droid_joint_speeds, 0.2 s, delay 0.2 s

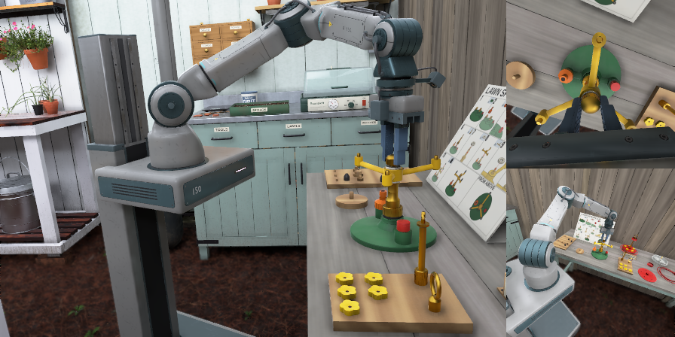R joints -41 61 -73 88 59 77 92, 624 3 165, -1 0 -100, 75 -66 0, 27. Torso joints 524. Base. Camera 810 -814 365, -52 82 -25, 85 52 -7

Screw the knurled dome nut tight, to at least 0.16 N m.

[0.09, -0.19, 0.29, 0.00, -0.26, -0.20, -1.89, 0.62, 0.004, 0.000, 0.000, 0.00]
